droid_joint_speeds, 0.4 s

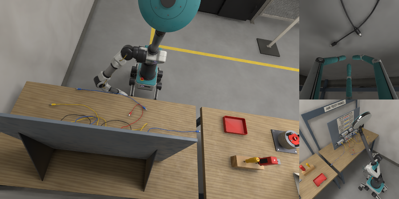R joints 65 39 -132 82 -25 -64 93, 465 -270 88, 59 -15 -80, 60 74 30, 25, tips 0 -19 200, 17 10 200, -17 9 200. Torso joints 15. Base. Camera 1122 -72 1964, -45 7 -89, -10 99 13

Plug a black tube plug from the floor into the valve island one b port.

[-0.23, -0.17, 0.30, -0.16, 0.40, -0.33, 0.18, 0.85, 0.000, 0.000, 0.000, 0.000, 0.000, 0.000, 0.000, 0.000, 0.000, 0.000, 0.000, 0.000, 0.000]
